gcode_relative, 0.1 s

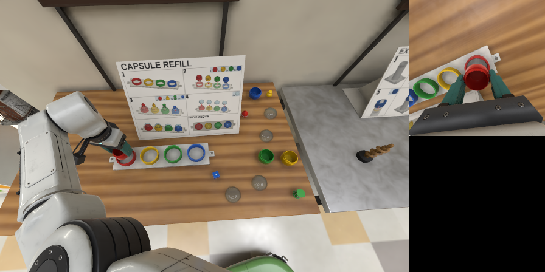R 799 409 79, 0 1 -100, 42 91 0, 55. Base. Head -15 62. Camera 504 178 608, 45 -12 -88, -26 -97 0

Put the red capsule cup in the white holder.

G91 G1 X-0.3 Y1.0 Z-9.7 A0.0 B0.0 C0.0 S47.1
